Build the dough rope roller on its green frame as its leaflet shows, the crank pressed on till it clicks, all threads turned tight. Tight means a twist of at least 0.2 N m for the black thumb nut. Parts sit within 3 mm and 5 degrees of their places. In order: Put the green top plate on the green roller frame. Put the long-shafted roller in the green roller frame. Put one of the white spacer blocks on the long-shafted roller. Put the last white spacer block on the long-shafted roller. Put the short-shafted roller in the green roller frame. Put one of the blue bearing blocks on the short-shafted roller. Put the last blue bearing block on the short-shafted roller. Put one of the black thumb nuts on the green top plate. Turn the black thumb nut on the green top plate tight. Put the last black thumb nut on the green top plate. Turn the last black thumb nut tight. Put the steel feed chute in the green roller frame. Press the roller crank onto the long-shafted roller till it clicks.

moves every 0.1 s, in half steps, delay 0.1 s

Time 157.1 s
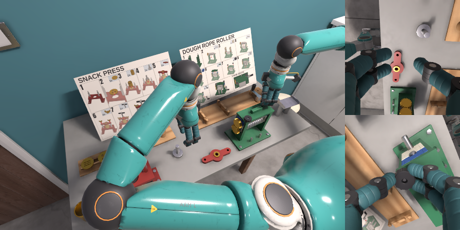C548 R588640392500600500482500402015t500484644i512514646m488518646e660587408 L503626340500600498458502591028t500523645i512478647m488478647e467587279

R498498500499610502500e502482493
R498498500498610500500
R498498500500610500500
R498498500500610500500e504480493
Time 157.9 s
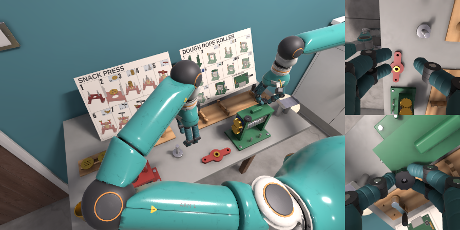C548 R588640391500600500404500526014t500484644i512514646m488518646e661580406 L503625340500600498458502591028t500523645i512478647m488478647e467586279

R499498502500598500500
R500498502500584500500e500482492
R500498502500570500500
R501498504500556500500
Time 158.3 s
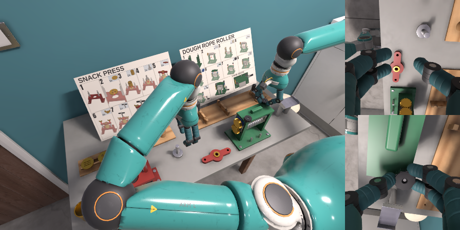C548 R587640390500600500442500581014t500484644i512514646m488518646e661576404 L503625340500600498458502591028t500523645i512478647m488478647e467587279

R501498504500534500500
R503498503500514500500
Ri500486493m500480491
hold
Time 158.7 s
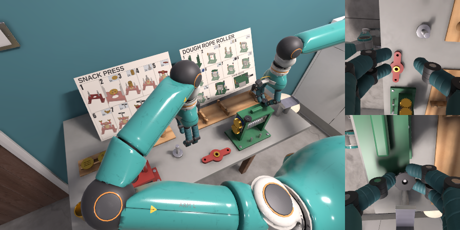C548 R587640390500600500459500591014t500484644i512512646m488518647e661575403 L503626340500600498458502591028t500523645i512478647m488478647e467587279

R505500505500508500500
R503500505500540500500
R503498503500576500500e500484492
R505498503500592498500i500490496m500478491
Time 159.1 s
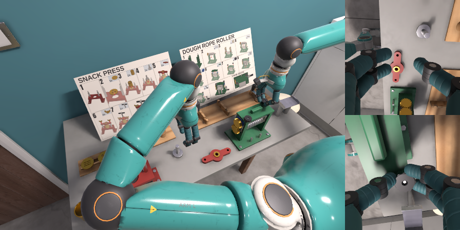C548 R586641390499600500479500598012t500485644i512509644m488519646e661575403 L503626340500600498458502591028t500523645i512478647m488478647e467587279

R507498502500588498500t500521490m500476490
R509498502500556498500i500495498m500474490
Rm500472489
Ri500498499m500472488
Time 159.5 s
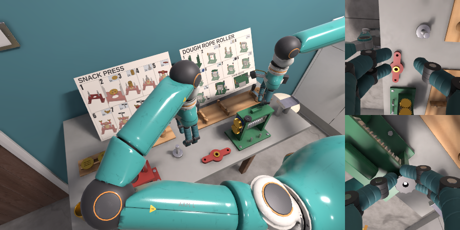C548 R585640391500600500528500596010t500486644i512505643m488521647e660572402 L503626340501600498458502591028t500523645i512478647m488478647e467586279

hold
Rt500516493i500499500m500478492
Rt500506498m500492498
R514498498500496498500t500499500i500501500m500501500
R514500498500490498500t500498500i500502500m500502500
R514500498500480498500t500497500i500504500m500503500
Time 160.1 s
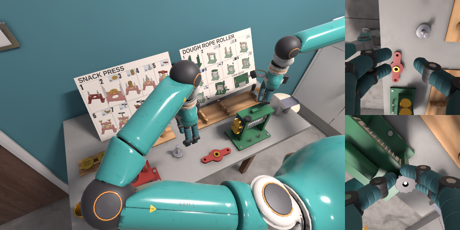C548 R585640391500600500526500597013t500484645i512505644m488523647e660572402 L503626340501600498458502591028t500523645i512478647m488478647e467586279

R515500500501448498500t500496500i500505500m500504500e509504502
R515500500501416498500t500493500i500516501m500504500e509508504
R513500501501402498500t500493501i500519502m500501500e508514506
R511500503501400498500t500496501i500520502m500497500e508518508
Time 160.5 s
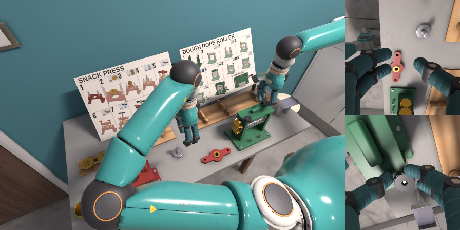C548 R586640390500600500481500598024t500478645i512512644m488527647e660573402 L503626340500600498458502591028t500523645i512478647m488478647e467586279

R507500504500398500500i500517502e506520509
R502500501500398500500i500504501
R500500502502400500500i500497500
R500500502502408500500i500494500e497512505
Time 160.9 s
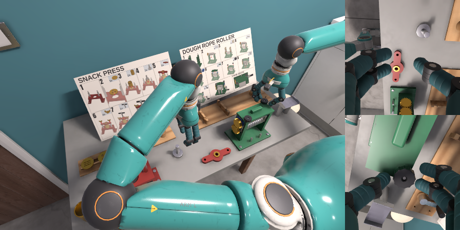C548 R588640391500600500418500558034t500476645i512529646m488524647e662578404 L503625340500600498458502591028t500523645i512478647m488478647e467586279

R500500500500442498500
R500500500500478500500
R500500500500496500500
hold
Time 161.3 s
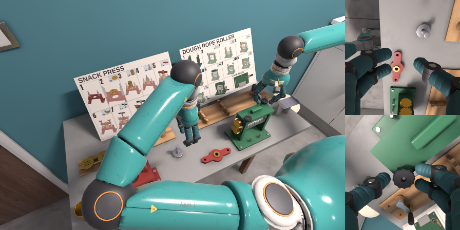C548 R588640391500600500403500525031t500476646i512524646m488524647e661579405 L503626340500600498458502591028t500523645i512478647m488478647e467586279

R500500500t500504500i500496500m500495499
R500500500500504500500t500505500m500494499
R500500498500506500500t500505500i500496500m500494500
R500500498500508500500t500505500i500496500m500495500
R500500500500510500500t500505500i500496500m500496500
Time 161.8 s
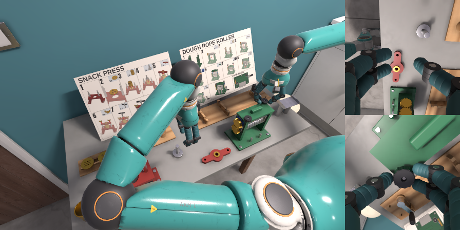C548 R588640391500600500404500528022t500480645i512520646m488519646e661579405 L503625340500600498458502591028t500523645i512478647m488478647e467586278

R500500500500518500500t500501500i500496500m500499500
R500500500500530500500t500505498i500497499m500496499
R500502498500548500500t500514494i500490497m500489496
R500502498500562500500t500523489i500484493m500482492
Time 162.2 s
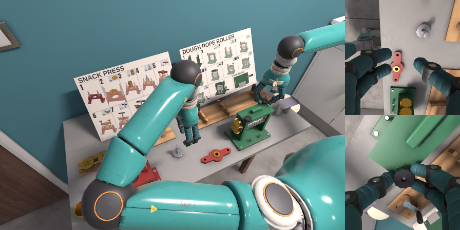C548 R588640391500600500409500541020t500481646i512518647m488518647e661579405 L503625340500600498458502591028t500523645i512478647m488478647e467586278

R500500498500566500500t500520491i500487495m500484493e502484493
R500500500498564500500t500521490i500487495m500481492
R500498500500540500500t500522489i500487494m500479491
R500498502500516500500t500523489i500486495m500478491
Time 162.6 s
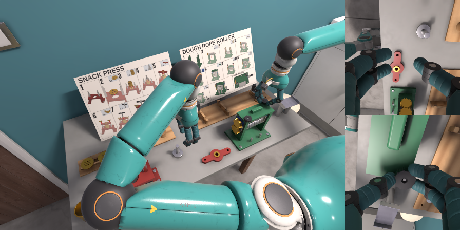C548 R587640391500600500437500578015t500484645i512515645m488518647e661576404 L503626340500600498458502591028t500523645i512478647m488478647e467586279

hold
Rt500522489i500487495m500477491
Rt500517492i500490496m500483493
Rt500506498i500497499m500494498
Rt500499500i500501500m500501500
Rt500498500i500502500m500502500
Rt500497500i500504500m500503500
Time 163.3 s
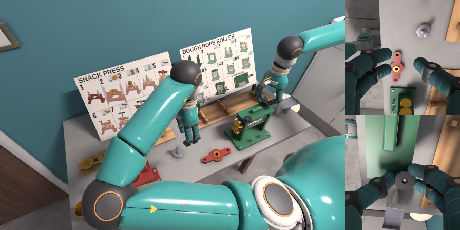C548 R587640390500600500443500582018t500483645i512515646m488520647e661576404 L503625340500600498458502591028t500523645i512478647m488478647e467586279

R502500501t500496500i500504500m500504500
Rt500487500i500514500m500511500
Rt500480500i500525500m500518500
Rt500474501i500531500m500524500
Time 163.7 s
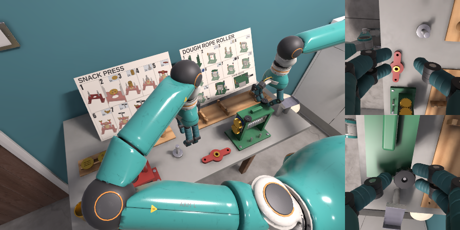C548 R588640391500600500443500582033t500474645i512524646m488526647e661576404 L503625340500600498458502591028t500523645i512478647m488478647e467586279

Rt500472500i500529500m500527499
Ri500518500
Rm500511499
hold
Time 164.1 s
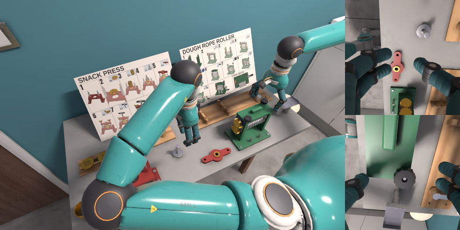C548 R588640391500600500443500582091t500445646i512554646m488554647e661576404 L503625340500600498458502591028t500523645i512478647m488478647e467586279

hold
hold
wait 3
R500496500
R502472501500498500500
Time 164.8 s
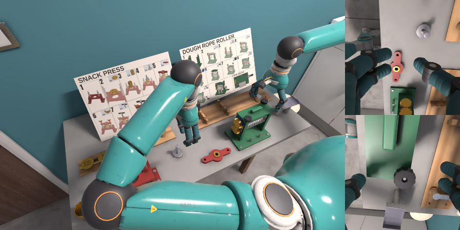C548 R588640391500600500443500582095t500443645i512556646m488555646e661576404 L503625340500600498458502591028t500523645i512478647m488478647e467586279

R509448502502492500500
R531450509506470499500
R556466517510446498500
R571484521512432497500e570506484
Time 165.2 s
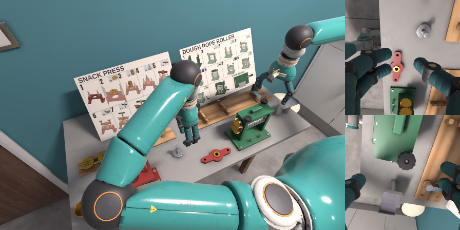C548 R592631392501600503431498572095t500443645i512556646m488555646e664574402 L503626340500600498458502591028t500523645i512478647m488478647e467586279

R576496522513430495500e576510481
R574500522513430495500e579520480
R574502522511428495500e582524473
R574504524511428495500e586524464
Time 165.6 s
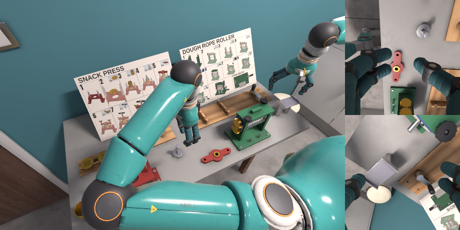C548 R608630397499599512404496526095t500443645i512556646m488555646e681577398 L503625340500600498458502591028t500523645i512478647m488478647e467586278

R574508522513430495500
R565530521511436495500
R554554517509448496500
R534564510505468497500
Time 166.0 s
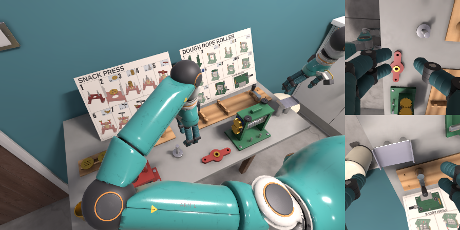C548 R624635402494598518403498477095t500443645i512556646m488555646e700583389 L503625340500600498458502591028t500523645i512478647m488478647e467586278

R514560505504486499500
R502536501502496500500
hold
hold
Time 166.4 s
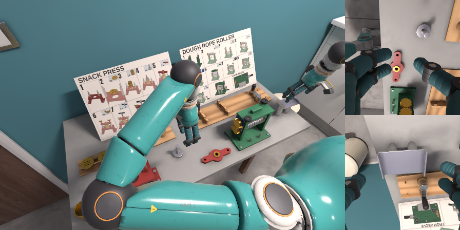C548 R627645403493598520406500466095t500443645i512556646m488555646e706587385 L503625340500600498458502591028t500523645i512478647m488478647e467587279

hold
R497520503500498500500
R496542507500496500500
R496548509
R496544509
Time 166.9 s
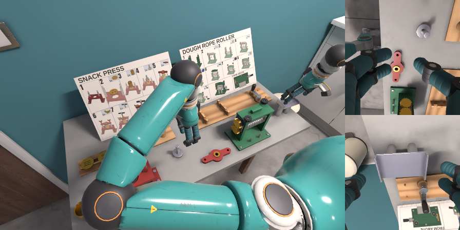C548 R626649403493598520406500465095t500443645i512556646m488555646e705588386 L503625340500600498458502591028t500523645i512478647m488478647e467586279

R498538509
R498530507500500500500
R499516504
hold
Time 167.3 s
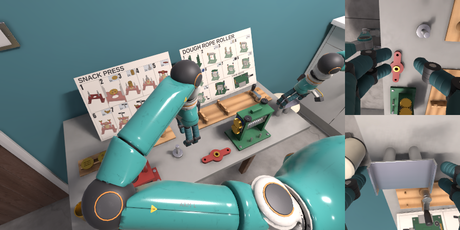C548 R626658405493598520406500465095t500443645i512556646m488555646e704590388 L503625340500600498458502591028t500523645i512478647m488478647e467586279

R500500500
hold
Rt500507500i500495500m500495500
Rt500508500m500494500
Ri500494500
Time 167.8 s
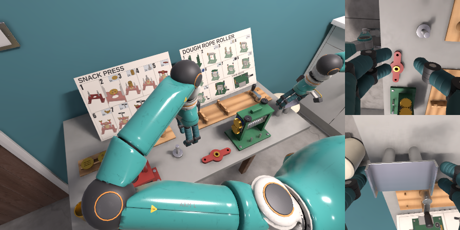C548 R626658405493598520406500465090t500446645i512554646m488553646e704591388 L503625340500600498458502591028t500523645i512478647m488478647e467586279

Rt500502500i500494500m500494500
Rt500496500i500494500m500494500
Ri500494500m500494500
Rt500502500i500498500m500498500
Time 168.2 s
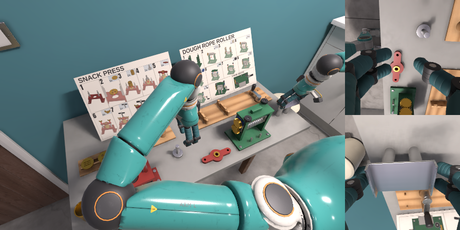C548 R626658405493598520406500465083t500447645i512548646m488547646e704591388 L503625340500600498458502591028t500523645i512478647m488478647e467586279

Rt500511500i500494500m500494500
Rt500518500i500489500m500489500
Rt500517500i500488500m500488500
R500494500t500519499i500484499m500484499
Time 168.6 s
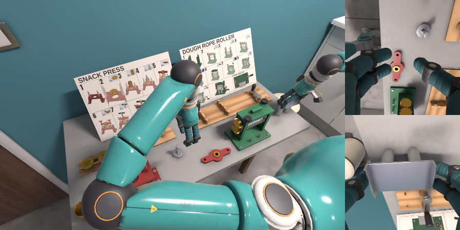C548 R626658405493598520406500465079t500449645i512546646m488546646e704591388 L503625340500600498458502591028t500523645i512478647m488478647e467586279

R500470498t500519499m500484499
R496444491
R482442461495498497500e482478509
R466458432490496494500e457470525
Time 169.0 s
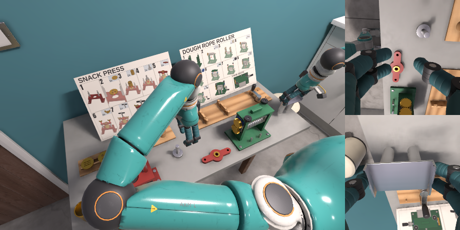C548 R625650403493598519406500465078t500449646i512545647m488545647e704589387 L503625340500600498458502591028t500523645i512478647m488478647e467586279

R455478414487494491500e436472541
R451494407487494489500e414478551
R448500408488496486500e390496563
R443500415493496487500e372510564
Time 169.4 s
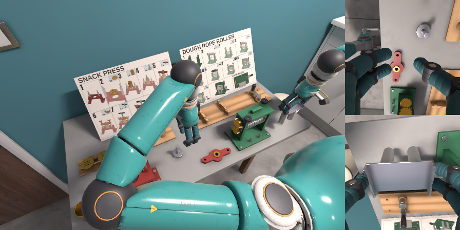C548 R615646384499599511408504461078t500449646i512545647m488545647e691583396 L503625340500600498458502591028t500523645i512478647m488478647e467586279

R441502432500496494500e373538561
R443500446507496502500e379562552
R441500453508498508500e386540529
R429502456509498512500
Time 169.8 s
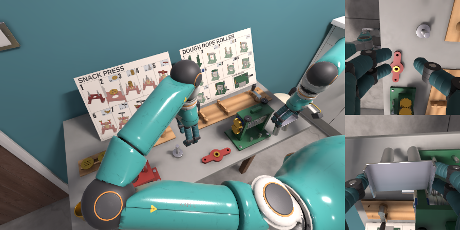C548 R602646370502599512409507458078t500449646i512545647m488545647e663591409 L503625340500600498458502591028t500523645i512478647m488478647e467586279

R422500460510498514500
R427500471505498513500
R443500486502500510500
R472502495501500506500
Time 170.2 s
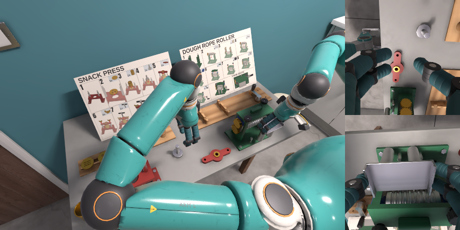C548 R585647363492598519409501458078t500449646i512545647m488545647e638591409 L503626340500600498458502591028t500523645i512478647m488478647e467586278

R491500498
hold
hold
R492502510502500501500
R487504520
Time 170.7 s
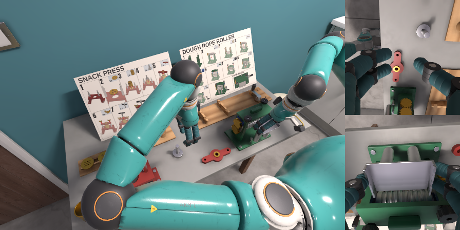C548 R584647363491598519409500458078t500449646i512545647m488545647e637591409 L503625340500600498458502591028t500523645i512478647m488478647e467586278

R490504517
R496506507502500500500
R499512502
R498516500
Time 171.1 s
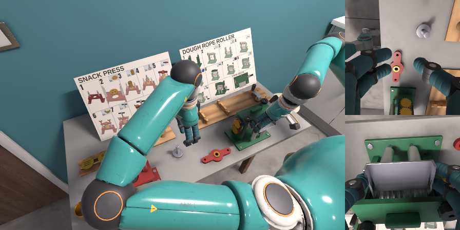C548 R582648366491598520409500458078t500449646i512545647m488545647e638593409 L503625340500600498458502591028t500523645i512478647m488478647e467586278

R500518500
R500520500
R500522500
R500520500
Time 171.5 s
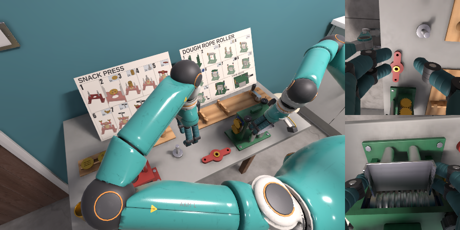C548 R581652366491597521409501458078t500449646i512545647m488545647e637595410 L503625340500600498458502591028t500523645i512478647m488478647e467586278

R500512500
hold
hold
hold
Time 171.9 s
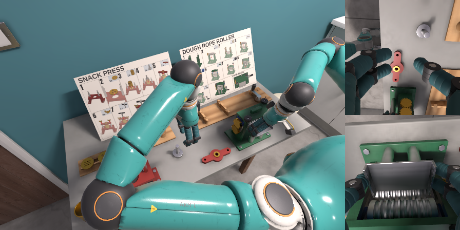C548 R581655366491597521409500458081t500448645i512546647m488546647e637597410 L503625340500600498458502591028t500523645i512478647m488478647e467586278

Rt500510500i500492500m500492500
Rt500501500i500500501m500500501
Rt500498500i500502500m500502500
Rt500497500i500503500m500503500
Rt500496500i500503500m500503500
Rt500496500i500506500m500506500
Rt500499500
Rt500501500
hold
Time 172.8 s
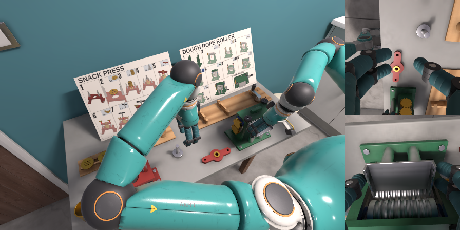C548 R581655366491597521409501458090t500444646i512551647m488551647e637597410 L503625340500600498458502591028t500523645i512478647m488478647e467586278

hold
R501486496
R504458491
R507436486
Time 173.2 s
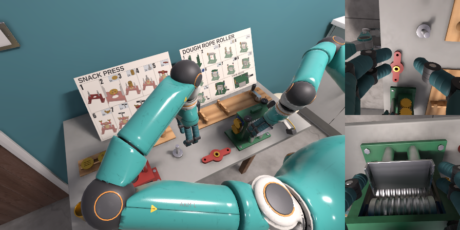C548 R582653366491597521409501458090t500445645i512553647m488553647e636597410 L503626340500600498458502591028t500523645i512478647m488478647e467586278

R507424486
R507420496
R507422513
R514440540500500500500
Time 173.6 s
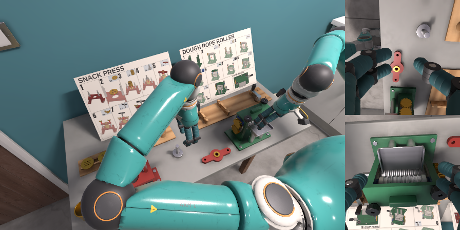C548 R583636364491597521409500458090t500445645i512553647m488553647e638586408 L503625340500600498458502591028t500523645i512478647m488478647e467586278

R522470571e578498505
R530492593502500500500e593518509
R532498599502500501500
R531500597
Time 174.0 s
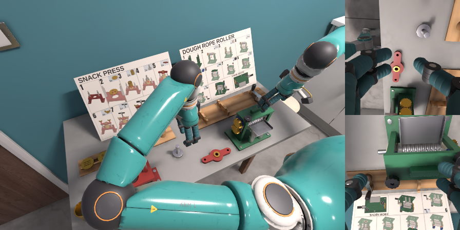C548 R589630381490597521409500457090t500445645i512553647m488553647e653586408 L503626340500600498458502591028t500523645i512478647m488478647e467586278

R531500597502500501500
R531502597
R531504595
R528512592504500501500
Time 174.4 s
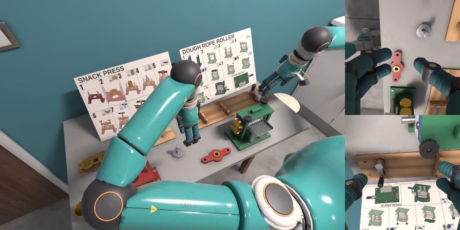C548 R596630402489597521410499457090t500445645i512553647m488553647e671592407 L503625340500600498458502591028t500523645i512478647m488478647e467586278

R527526588
R524544577
R520560563
R514572546e521522495
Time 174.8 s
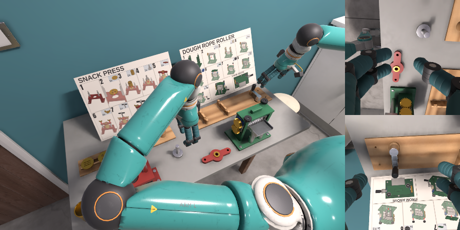C548 R601638420489597522410499457090t500445645i512553647m488553647e680597405 L503625340500600498458502591028t500523645i512478647m488478647e467586278

R510580531
R504576517
R501568506
R500548500
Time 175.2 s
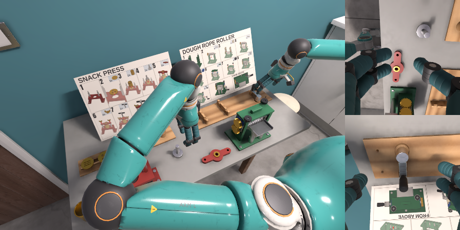C548 R603654426489597523410500457090t500445645i512553647m488553647e684603405 L503625340500600498458502591028t500523645i512478647m488478647e467587279

R500522500
hold
hold
R497520503502502500500t500506500i500497500m500497500
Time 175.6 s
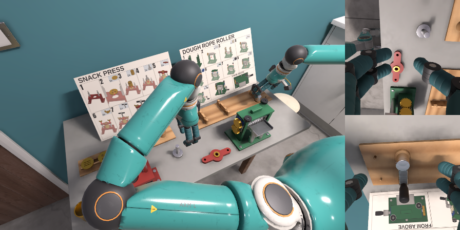C548 R604659426489597523410500457090t500445645i512553647m488553647e684605405 L503625340500600498458502591028t500523645i512478647m488478647e467587279

R495540505t500514500i500489500m500489500
R494548508i500489500
R494544510i500489500m500489500
R496536509i500488500m500488500
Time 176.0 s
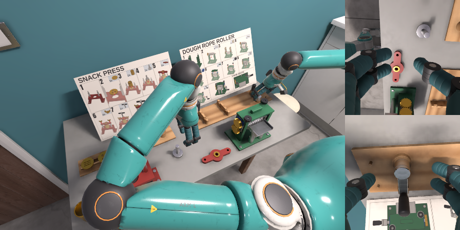C548 R603667427489597524409500458069t500457646i512544647m488544647e683609406 L503625340500600498458502591028t500523645i512478647m488478647e467587279

R498528507t500502500i500488500m500488500
R499516504t500504500i500488500m500488500
Rt500511500i500495500m500495500
Rt500512500i500494500m500494500
